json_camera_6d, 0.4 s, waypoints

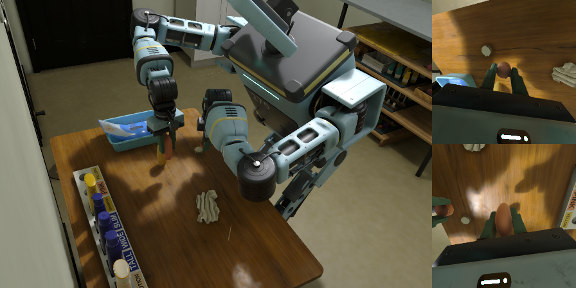R -161 10 1206, -2 82 57, -79 34 -52, 30. L -35 -3 1263, -20 63 75, 9 78 -62, 30. Base. Camera 1598, 7 -78 -62
{"right": {"position": [-0.161, 0.010, 1.206], "rotation": [0.618, 0.459, -0.638, -0.786, 0.336, -0.519], "gripper": 0.030}, "left": {"position": [-0.035, -0.003, 1.263], "rotation": [0.975, 0.063, 0.212, 0.085, 0.778, -0.623], "gripper": 0.030}, "base": [0.000, 0.000, 0.000]}

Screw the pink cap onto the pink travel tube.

{"right": {"position": [-0.153, -0.038, 1.172], "rotation": [0.783, 0.012, -0.622, -0.590, 0.331, -0.736], "gripper": 0.029}, "left": {"position": [-0.049, -0.029, 1.198], "rotation": [0.710, -0.504, 0.492, 0.575, 0.818, 0.008], "gripper": 0.000}, "base": [0.000, 0.000, 0.000]}
